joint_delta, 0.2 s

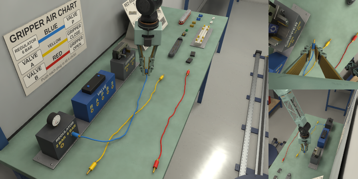R joints 58 46 104 -2 29 63, 437 -659 70, -1 -2 -100, -88 48 0, 15. Torso joints 227. Base. Camera 916 181 750, -34 -69 -64, -90 44 0

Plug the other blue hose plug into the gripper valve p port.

R476497489509526426486 B500500500
